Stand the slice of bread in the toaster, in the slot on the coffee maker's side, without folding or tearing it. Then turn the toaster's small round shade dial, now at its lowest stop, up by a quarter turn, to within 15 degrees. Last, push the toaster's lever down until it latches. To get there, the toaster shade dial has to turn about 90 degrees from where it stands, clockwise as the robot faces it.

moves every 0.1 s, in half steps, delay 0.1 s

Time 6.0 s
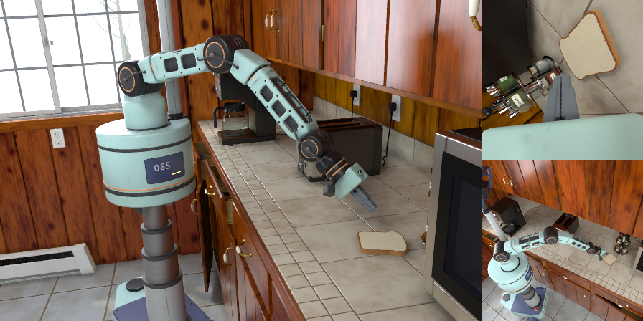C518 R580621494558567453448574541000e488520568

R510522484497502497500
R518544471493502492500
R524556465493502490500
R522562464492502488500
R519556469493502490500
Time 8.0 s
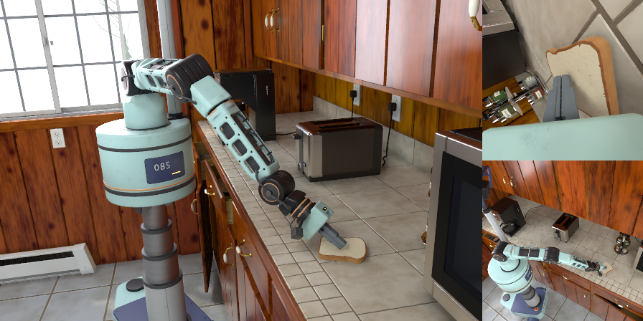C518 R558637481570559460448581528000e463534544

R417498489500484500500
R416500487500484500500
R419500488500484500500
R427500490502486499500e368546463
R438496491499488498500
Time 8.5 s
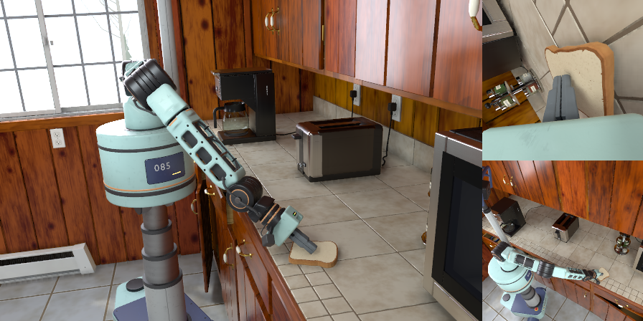C518 R538638478575559470445581522000e433538531

R447496492499490498500
R445498492500488500500
R437500493500486500500
R440500496501486502500
R451500497500490500500
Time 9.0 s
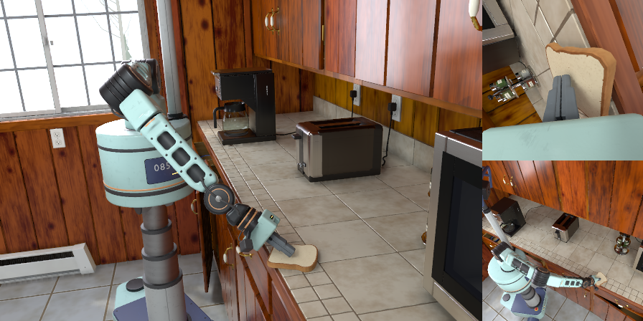C518 R526638476578559477444581517000e423536529

R461496498500494500500
R479492499500496500500
R492484501499498498500
R496474501499502496500
R482472502496508489500
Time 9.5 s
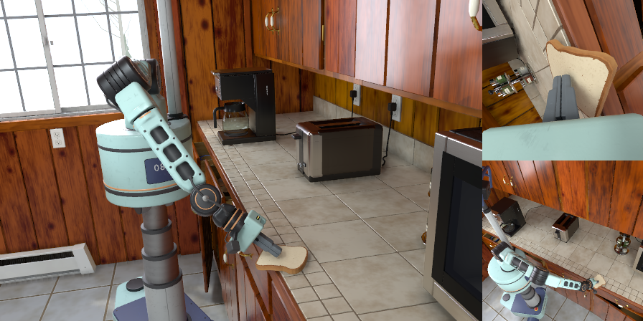C518 R520635476579558479444582515000e421532529

R470478503494512481500e387550494
R455486504491516473500e374566499
R445486505488520468500e386562505
R439486505485522467500e411544510
R437494508485524467500e424546512
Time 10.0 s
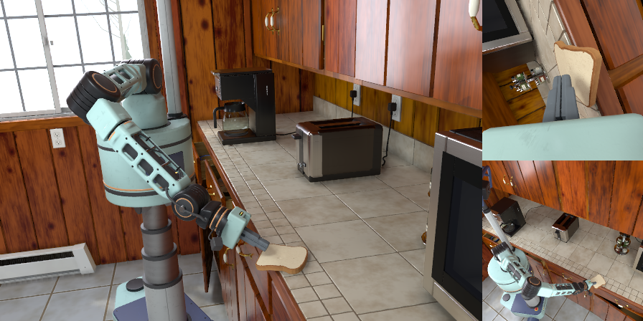C518 R511632477585540465462591515000e398543529

R437498508486522469540
R444512516487518473540
R455512517489514478540
R466514517491510484540
R479510513494506489540
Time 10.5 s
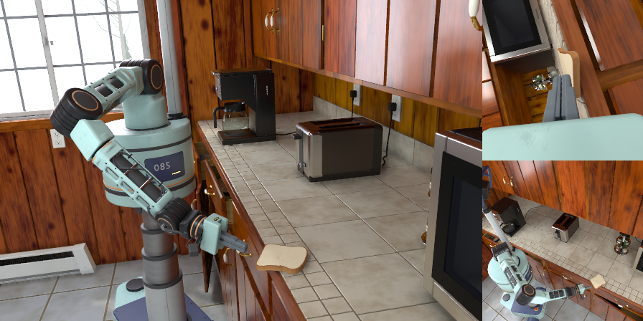C518 R500633479585521452481598511005e387552532

R490506507496502495528
hold
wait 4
R498500501
hold
R497500499
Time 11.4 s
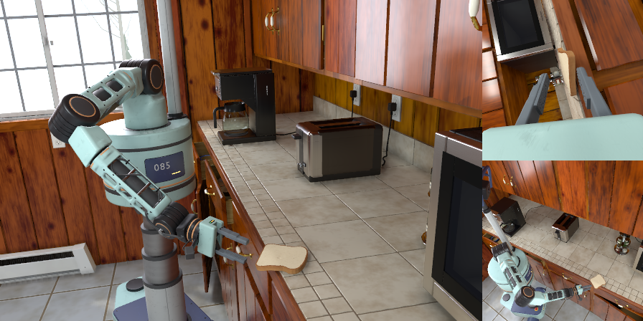C518 R498634480585518450485598509043e385556533

hold
R500498500
hold
R501498502500502500460
R506496500503506501460
R515494500506510504460
R528490502510520511500
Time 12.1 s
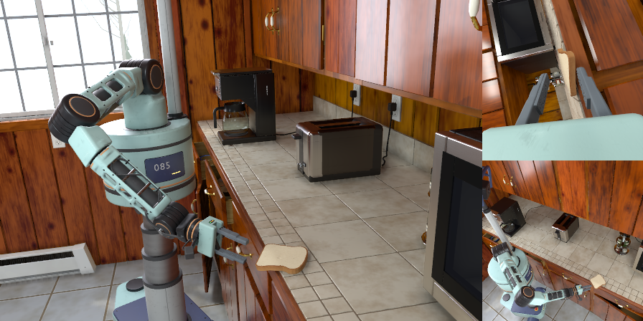C518 R498633480584518448485598510043e386555533

R537488503516528516500
R544486505517534520468
R545484509519536521500
R544486507519538521500
R543488503520538523500
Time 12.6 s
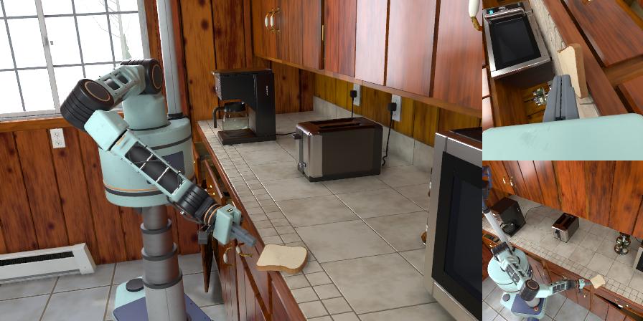C518 R506631481570532436477595523000e399544529

R546496492521536520500
R550506478523534520500
R552518464522532516500
R550524461519526515500
R538528473516518510500
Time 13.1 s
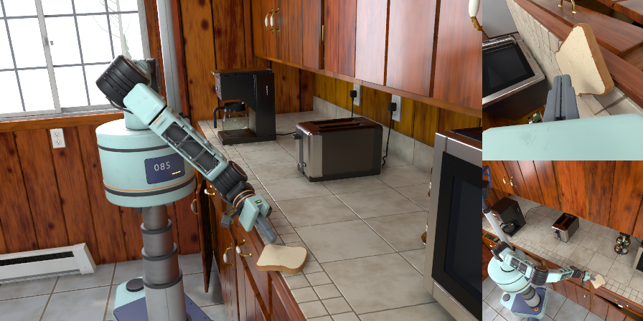C518 R518632477544554428473584546000e429532530

R522528484
R507524496
R501516502
R497508516500494500500
R495502529500484500500
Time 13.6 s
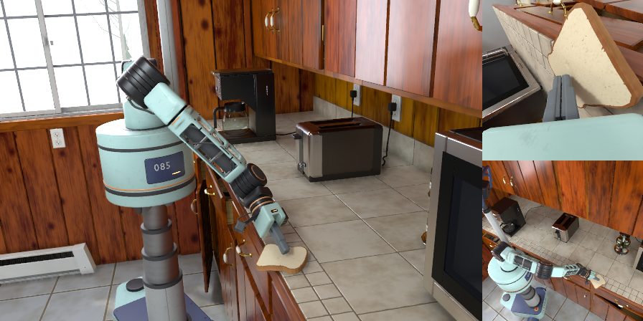C518 R522637474538559428473581552000e434534531

R491498549500474500500
R489498564500464500500e442492489
R490500579500458500500e436498489
R487500584500456500500
R487498584500456500500
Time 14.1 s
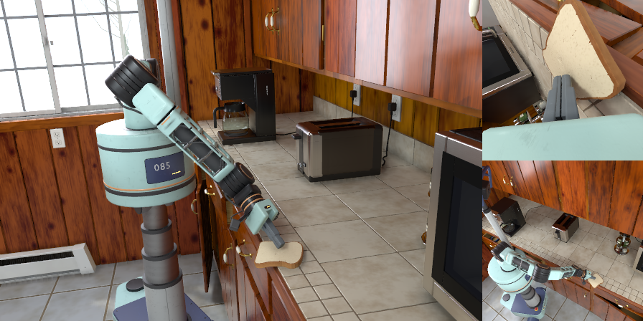C518 R520637487553559439461581544000e423532529

R487498584500456500500
R487498578500458500500
R487500569500462500500
R490498554502472499500
R493496538500480500500
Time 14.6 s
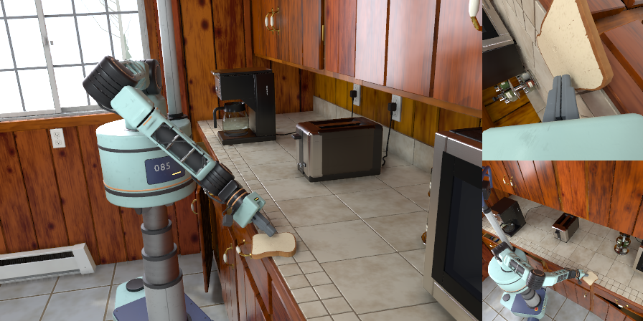C518 R517637504569559458449581530000e410532529

R495490518499490498500
R494480508
R482472504497500490500
R467472502492502482500
R446482503485504473500
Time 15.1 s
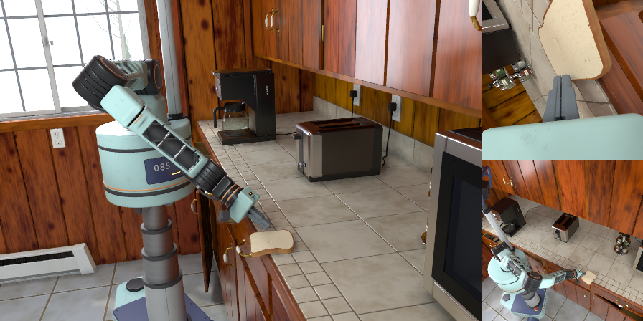C518 R515634507573556461450583526000e402533529

R428486506481506468500
R423488508480506464500
R425490509480506464540
R433500513481506468540
R443510518484504471540
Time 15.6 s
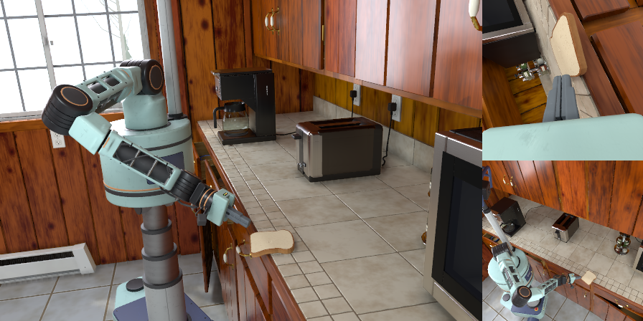C518 R500631509582532452472595516000e373557537

R459514522489502478540
R469512516491502486540
R482508510495502491524
R493504504
R499500503499500498500
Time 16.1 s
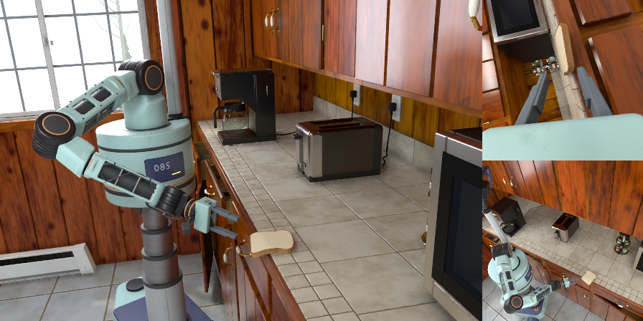C518 R492633512584518449485598509044e363570545

hold
hold
R503502491497502499500
R506506479496504495500
R512512460493506492500e525528498
R517518448491508486500e542526488
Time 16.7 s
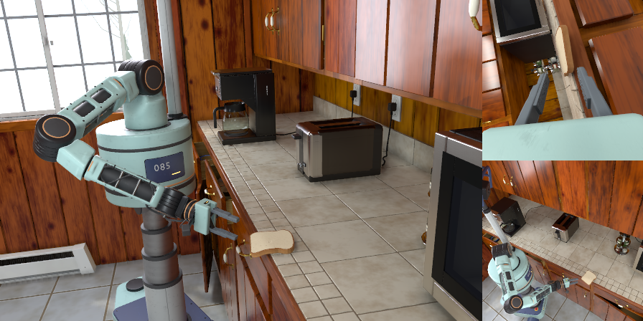C518 R492634511584516448487599508044e364571545

R520520439489510485500e563516475
R522522438491510484500e576508469
R523514442491510486500e576498469
R526510452493508490500e566500477
R533504460e562494478
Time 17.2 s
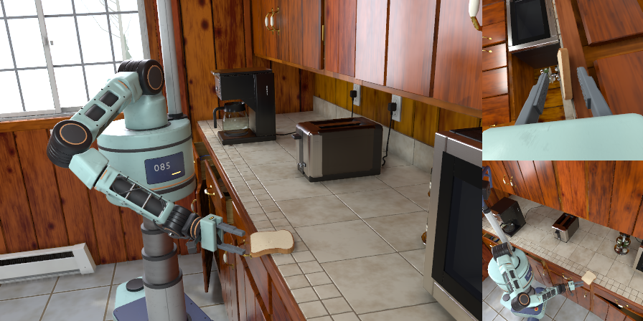C518 R497638497581502441499600501044e380575539

R537502465e562484476
R540498468e556484480
R537498471500500500480e546494487
R532498477
R525498481500500500465
